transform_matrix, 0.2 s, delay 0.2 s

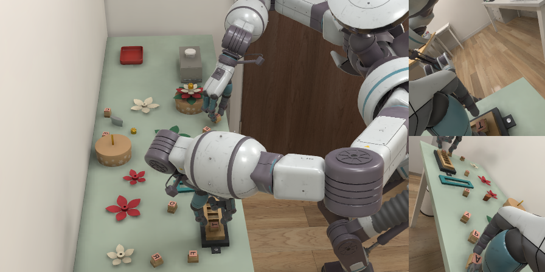R 579 -125 844, 1 0 -100, 71 71 1, 7, tips 22 39 153, 24 78 155, 9 54 93. L 631 384 864, 0 0 -100, 100 9 0, 17, tips 21 -32 153, 23 -85 155, 9 -54 90. Base. Camera 732 1426 1920, -6 -80 -60, -100 7 1
right matrix: -0.708 0.706 0.012 0.579 0.706 0.708 -0.001 -0.125 -0.009 0.007 -1.000 0.844; gripper: 0.007; thumb: 0.022 0.039 0.153; index: 0.024 0.078 0.155; middle: 0.009 0.054 0.093
left matrix: -0.090 0.996 0.003 0.631 0.996 0.090 -0.005 0.384 -0.005 0.002 -1.000 0.864; gripper: 0.017; thumb: 0.021 -0.032 0.153; index: 0.023 -0.085 0.155; middle: 0.009 -0.054 0.090
base: 0.000 0.000 0.000

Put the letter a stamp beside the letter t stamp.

right matrix: -0.900 0.436 0.006 0.586 0.436 0.900 0.003 -0.059 -0.004 0.005 -1.000 0.892; gripper: 0.000; thumb: 0.022 0.044 0.152; index: 0.024 0.073 0.154; middle: 0.009 0.054 0.087
left matrix: -0.305 0.952 0.004 0.705 0.952 0.305 -0.005 0.417 -0.006 0.002 -1.000 0.871; middle: 0.009 -0.054 0.093
